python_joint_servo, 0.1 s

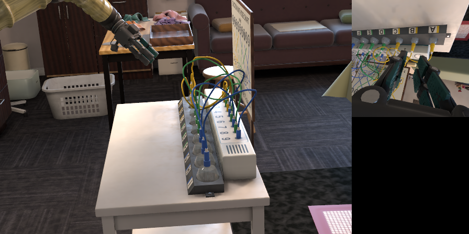R joints 113 -15 53 64 -93 -86 119, 889 200 1015, 53 -54 -66, 71 70 -1, 25. Torso joints 622. Base. Camera 303 -1840 1515, 30 90 -33, 94 -33 -6
arm.servo_j([1.972, -0.260, 0.923, 1.123, -1.631, -1.509, 2.078])
arm.gripper.move(0.025)
torso.move(0.622)
base.move(0.000, 0.000, 0.000)

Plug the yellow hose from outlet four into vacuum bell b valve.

arm.servo_j([2.033, -0.263, 0.958, 1.172, -1.590, -1.554, 2.097])
arm.gripper.move(0.059)
